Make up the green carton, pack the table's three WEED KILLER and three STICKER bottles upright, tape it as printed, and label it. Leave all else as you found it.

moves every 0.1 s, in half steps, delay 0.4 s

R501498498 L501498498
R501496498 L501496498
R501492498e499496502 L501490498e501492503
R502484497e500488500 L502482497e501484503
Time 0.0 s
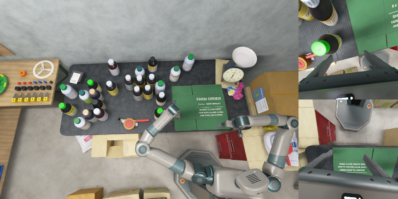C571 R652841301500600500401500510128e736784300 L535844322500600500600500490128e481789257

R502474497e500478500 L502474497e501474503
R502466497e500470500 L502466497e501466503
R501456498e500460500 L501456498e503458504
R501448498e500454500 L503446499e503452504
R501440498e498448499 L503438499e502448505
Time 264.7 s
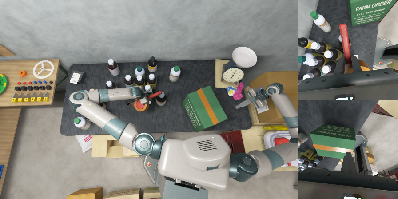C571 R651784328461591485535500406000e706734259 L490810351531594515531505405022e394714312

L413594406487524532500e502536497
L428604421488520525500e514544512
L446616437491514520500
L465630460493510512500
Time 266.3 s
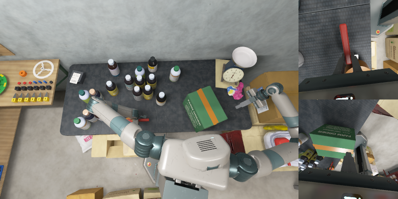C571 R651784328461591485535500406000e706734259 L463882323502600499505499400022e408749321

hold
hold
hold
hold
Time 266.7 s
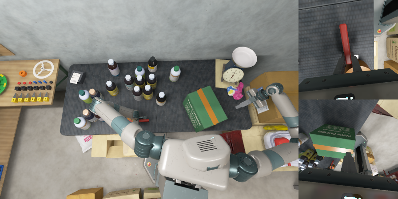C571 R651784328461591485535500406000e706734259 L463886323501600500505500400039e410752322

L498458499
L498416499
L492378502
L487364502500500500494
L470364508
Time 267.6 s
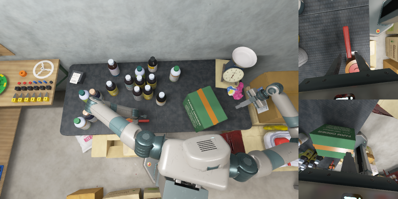C571 R651784328461591485535500406000e706734259 L461869324500600500505500400046e401739317

L418384528
L418384528
L418384528
L418384528
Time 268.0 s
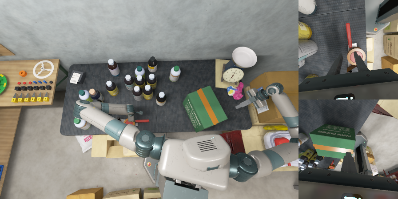C571 R651784328461591485535500406000e706734259 L452850327500600500505500400046e391725304

L418386528
L415386528
L421392527
L442418518
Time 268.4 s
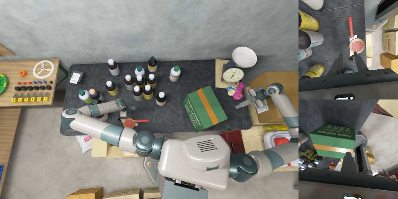C571 R651784328461591485535500406000e706734259 L440833332500600500505500400046e384716286

L467450509
hold
hold
hold
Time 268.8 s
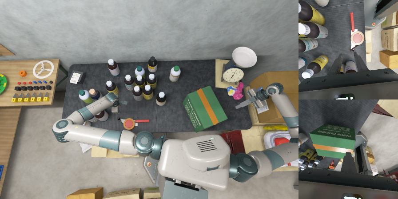C571 R651784328461591485535500406000e706734259 L427816336501600500505500400046e381712272

hold
hold
hold
L501500498
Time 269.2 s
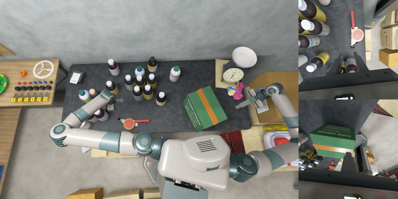C571 R651784328461591485535500406000e706734259 L424812337500600500505500400046e381712271

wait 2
L500500500
L497500505503498499500
L489504515504496500500
L478508527510492499500
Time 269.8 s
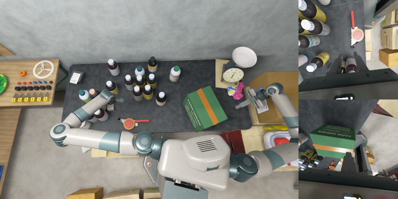C571 R651784328461591485535500406000e706734259 L425812337500600500505500400046e381712271

L465512542516490500500
L451514559521486500500
L437516572527484501500e502494501
Re499500502 L418514585531484501500e501488503
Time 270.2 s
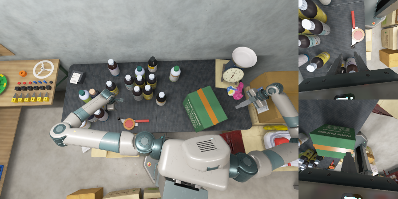C571 R651784328461591485535500406000e706734259 L424812338500600501506501400046e381712271

L402512594537484504500e502482501
L384506600543484506500e503480504
L371498604546484508500e501482503
L357486604549488511500e501484503
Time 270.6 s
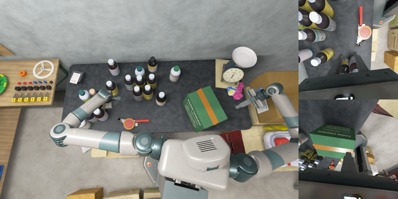C571 R651784328461591485535500406000e706734259 L416815348500599512513512402046e381711271

L348474600550492512500e502480501
L340462594551496515500e502482505
L338450586550500517500e502478508
L342438577549506518500e502480508
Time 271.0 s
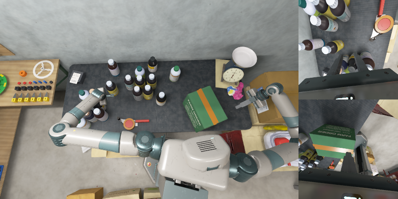C571 R651784328461591485535500406000e706734259 L399817363496595532521532408046e381708271

L348426566548510520500e502480508
L360420554546516521500
L374414542541520521500
L389412530535524520500
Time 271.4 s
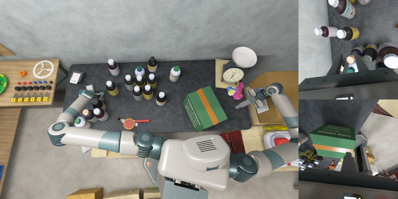C571 R651784328461591485535500406000e706734259 L375812378489583555519556420046e381705272

L404412520530526519500
L420414512526526519500
L438420504522526517500
L453428499517526514500
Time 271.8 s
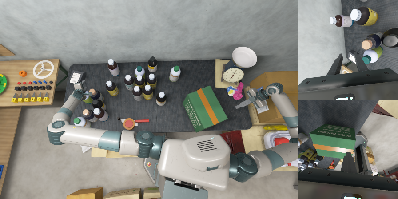C571 R651784328461591485535500406000e706734259 L354801387486566574507575434046e382702273

L464438494514526512500
L474448490510524510500e504492514
L481458489507520508500
L488466489505516507500
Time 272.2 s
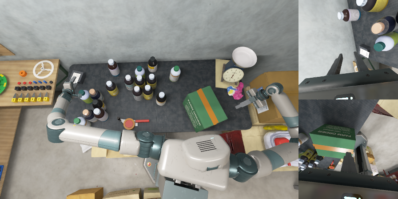C571 R651784328461591485535500406000e706734259 L341788389492555583491583445046e382699275

L493474492503512504500
L497482494503508504500
L500490496
hold
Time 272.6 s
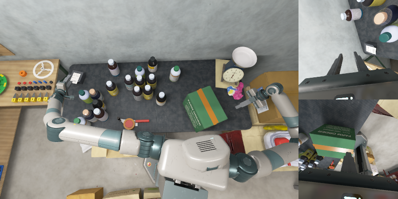C571 R651784328461591485535500406000e706734259 L337781388499550587480585451046e382698276

hold
hold
hold
L502496497
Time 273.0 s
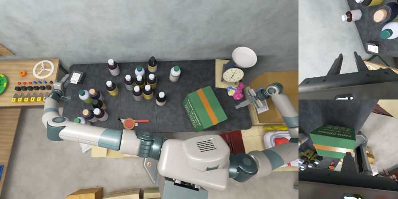C571 R651784328461591485535500406000e706734259 L336778387502549587476585453046e383698276

hold
L505494496
hold
hold
L502496497
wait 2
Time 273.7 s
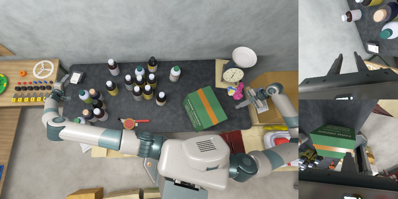C571 R651784328461591485535500406000e706734259 L336778387502549587476585453046e383698276

B501500500
B506501503
B514502506
B524503511
B532504514
B540506518
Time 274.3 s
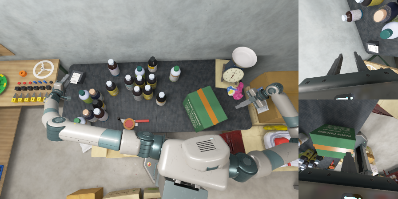C571 R651784329461591485535500406000e706734260 L336778387502549587476585453046e383698277

B547507521
B553508524
B557508526
B560509527
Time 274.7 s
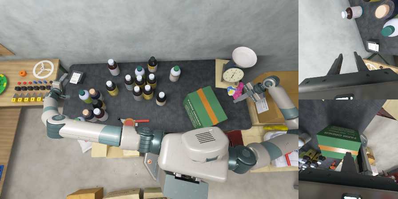C571 R648784345462591484539500408000e706734279 L331778391499549587478585452046e382698283

B562509528
B562510528
B561509527
B558509526
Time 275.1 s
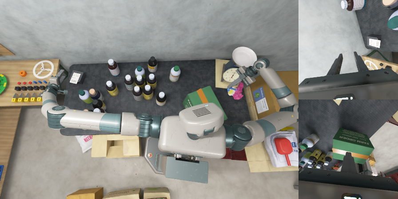C571 R641784377463591481546500411000e703734314 L321778399492549587482585451046e380698294

B554508525
R503498495 B548507522
B542506519
B535505516
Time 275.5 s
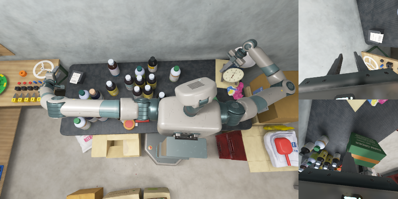C571 R631784410465591478552500415000e698734351 L310778407486549586485585449046e377698307

B527504512
B517502508
B508501504
hold
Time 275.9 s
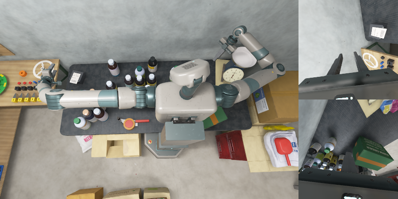C571 R621784432466591476557499418000e692734378 L301778412481549585488585448046e374697315

B495500497
B488500494
hold
hold
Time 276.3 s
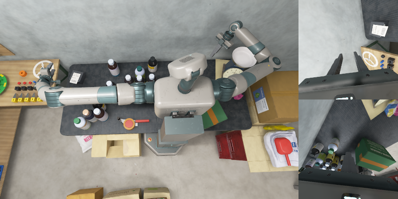C571 R619784437466591475558500419000e690734385 L299778411480549585489585449046e373697317

hold
hold
hold
hold
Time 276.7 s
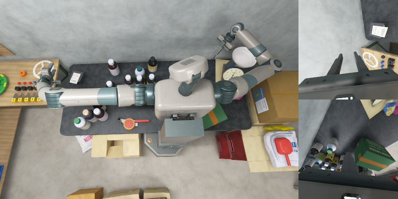C571 R620784433466591476558500418000e691734380 L300778411480549585489585449046e373697316

hold
hold
hold
hold
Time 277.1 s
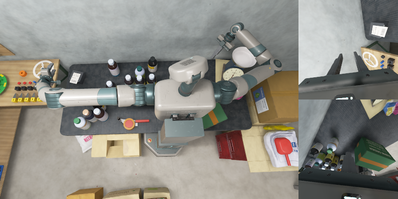C571 R620784435466591475558499418000e691734381 L300778412480549585489585448046e373698316

hold
hold
hold
hold
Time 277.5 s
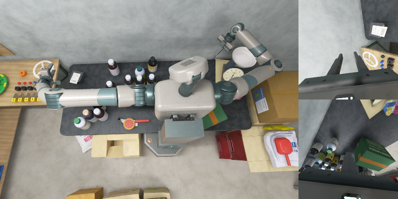C571 R620784434466591476558500418000e691734380 L300778412480549585489585449046e373698316

hold
hold
B498500499
B495499498
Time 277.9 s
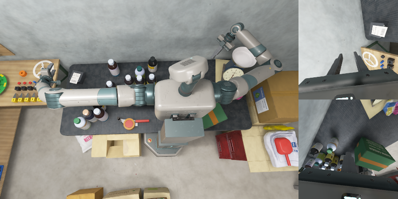C571 R620784434466591476558500418000e691734380 L300778412480549585489585448046e373698316

B494499497
B496499498
R502500497 L503496495 B502500501
R502508501e497510505 L502506501e499510502
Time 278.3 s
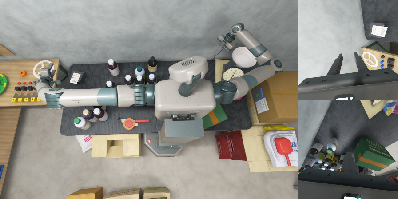C571 R621784433466591476557500418000e691734379 L301778412481549585489585448046e373698316

R500520504e498520503 L502520505e499520502
R501532503e499532502 L502532505e499532502
R503540495e500542500 L501538494e500542500
R505552491e500550500 L503548490e499554502
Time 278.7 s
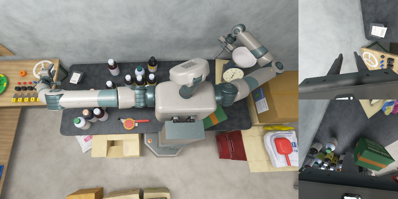C571 R621784432466591476557500418000e691734379 L301778411480549585488585449046e374698315

R504562493e499558502 L504558493e498562503
R501566498e498562503 L503564499e500566504
R501566503e498564503 L502566501e500566504
R502562501e498564503 L502560501e499564502
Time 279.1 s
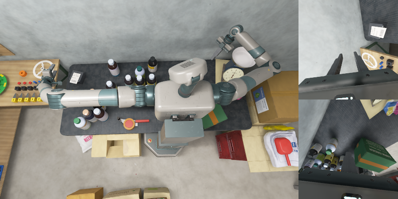C571 R621790433466591476557500418000e691740379 L301784412481549585488585448046e374703316

R503560499e499564502 L502558497e500562500
R503558495e499564502 L503554495e500562500
R503562495e499564502 L503560495e499566502
R502564497e498566503 L504562497e499566502
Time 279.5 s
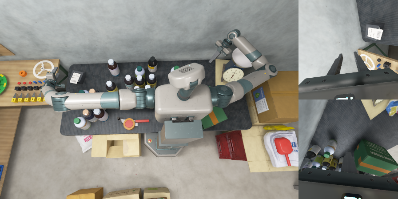C571 R621801433466591476557500418000e691749379 L301795412481549585489585448046e373714316

R501564498e498566503 L503564499e499568502
R502564501e498566503 L503562499e499566502
R503562499e498564503 L501560498e500564500
R504560497e499562502 L502558497e499562502
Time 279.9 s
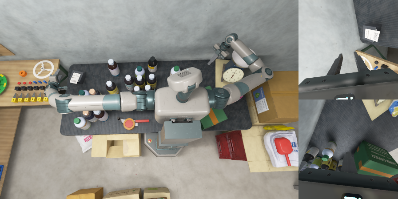C571 R621810433466591476557500418000e691759379 L301804411481549585488585449046e373723316

R502560497e499562502 L502556497e499562502
R502558497e499562502 L504554497e500560500
R501560498e498562503 L503556499e500562500
R501558498e498562503 L503556499e500562500
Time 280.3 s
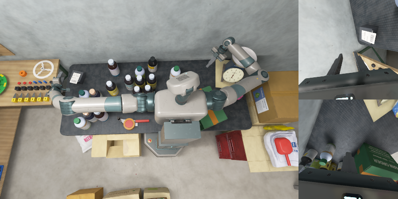C571 R621820433466591476557500418000e691769379 L301814412481549585488585449046e373733316

R501560498e498562503 L501558498e499564502
R501560498e499562502 L501558498e499564502
R503558499e499562502 L501556498e499560502
R503552499e499558502 L502550497e500556500
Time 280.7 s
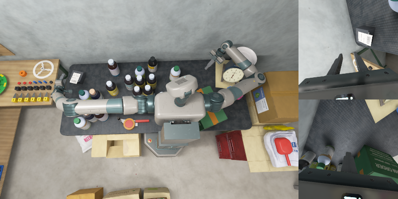C571 R621829433466591476557500418000e691778379 L301823412481549585488585449046e373742316

R504542497e498552503 L502540497e501548498
R502530497e498538503 L504526497e501534498
hold
hold
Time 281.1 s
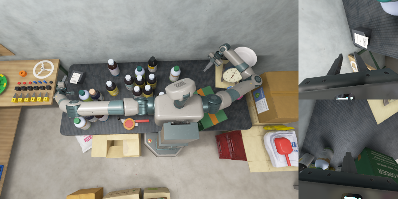C571 R621838433466591476557500418000e691787379 L301832412481549585488585449046e373751316

hold
hold
L499534497
L498568499
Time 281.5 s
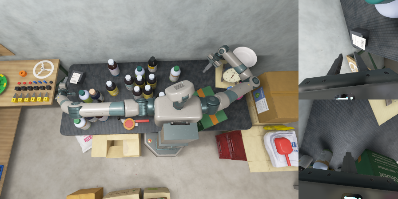C571 R621842433466591476557500418000e691792379 L301836412481549585488585449046e374755315

L497598498
L496608500
L494606503
L494596510
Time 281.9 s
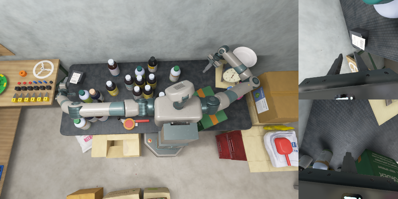C571 R621842433466591476557500418000e691792379 L301839411481549585489585449046e373758317

L494580522
L494562531
L494546536
L492532535
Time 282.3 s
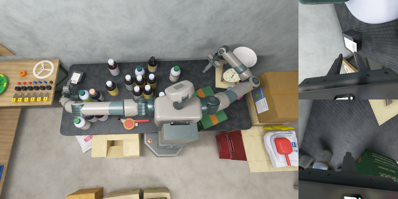C571 R621842433466591476557500418000e691792379 L300856412481549585489585449046e372771323

L493522533
L494516531
L496510523
hold
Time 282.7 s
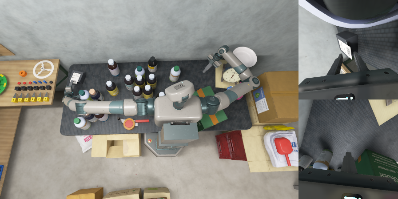C571 R621842433466591476557500418000e691792379 L299865417481549585489585449046e373781329

hold
hold
hold
L504498497500500500460
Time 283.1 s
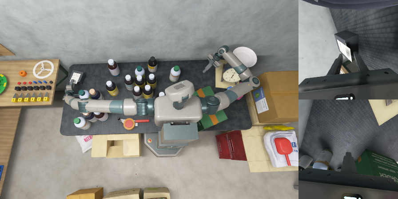C571 R621842433466591476557500418000e691792379 L298868422481549585489585449046e374786333

L503498499500500500460
L503498499500500500471
L502498501
hold
hold
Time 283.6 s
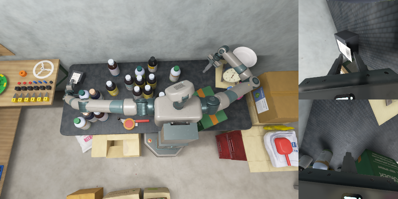C571 R621842433466591476557500418000e691792379 L298868422481549585489585448014e374786333

hold
hold
L500504491493500501500
L501490487490500501500
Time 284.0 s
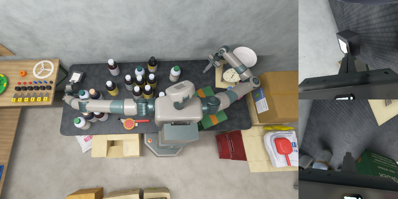C571 R621842433466591476557500418000e691792379 L298865422481547586489586450001e374786333

L499466486
L499438486
L500410491496500500500
R504498497 L505396503
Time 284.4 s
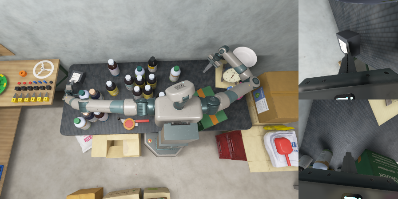C571 R621842433466591476557500418000e691792379 L298865422481547586489586450001e374785333

L508390518
L509390528
L509414525
L506446515
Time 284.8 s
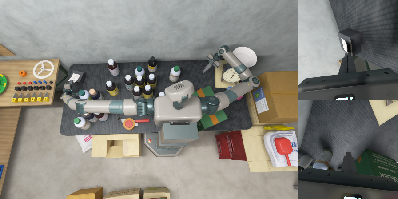C571 R621842433466591476557500418000e691792379 L297857420480551584489584447000e372775327

L504476505500502500500
hold
hold
hold
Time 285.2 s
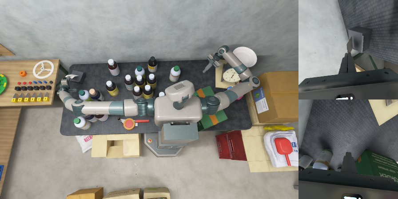C571 R621842433466591476557500418000e691792379 L298842424480551584489584446000e372768323

hold
hold
R501494498 L501492498
R501484498e499486502 L501482498e500490500
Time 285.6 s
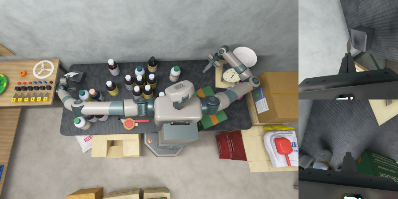C571 R621842433466591476557500418000e691792379 L298841425481551584488584446000e372768323

R501472498e499474502 L501470498e500476500
R502458497e499458502 L502456497e500460500
R504448497e499448502 L504444497e500450500
R504436497e498440503 L504432497e501440498
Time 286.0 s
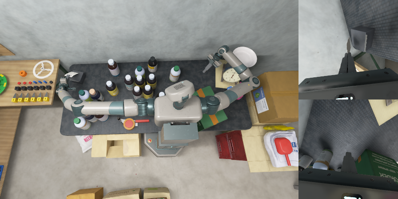C571 R621842433466591476557500418000e691792379 L298840425481551584488584446000e372767323

R503428499e498436503 L503424499e501434498
R501426498e498436503 L503424499e500434500
R501428498e498436503 L503426499e500434500
R501432498e498436503 L504432497e499436502
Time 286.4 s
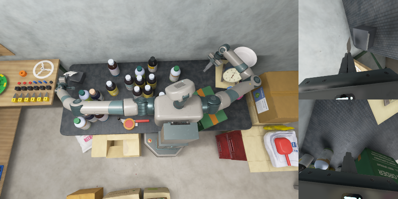C571 R621835433466591476557500418000e691784379 L298834425481551584488584446000e372760322

R501436498e499436502 L502434497e499438502
R502434497e499436502 L502432497e499436502
R504434497e499436502 L502432497e499436502
R504434497e499436502 L503432499e499436502
